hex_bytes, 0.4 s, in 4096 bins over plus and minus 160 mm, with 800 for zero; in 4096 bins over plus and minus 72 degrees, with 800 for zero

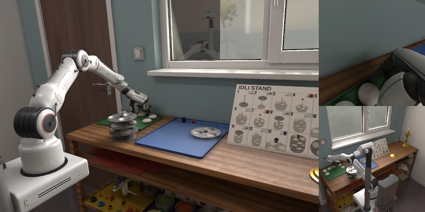R -149 463 1590, 0 98 21, 100 0 0, 43, tips 21 22 177, 22 111 178, 9 62 106, -14 57 94, -30 55 85. Base. Camera 1312, -1 25 97, 100 6 0

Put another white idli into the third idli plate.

7FD80180C800800800BE880C8558008017BE800800800800800800800800800800800800800
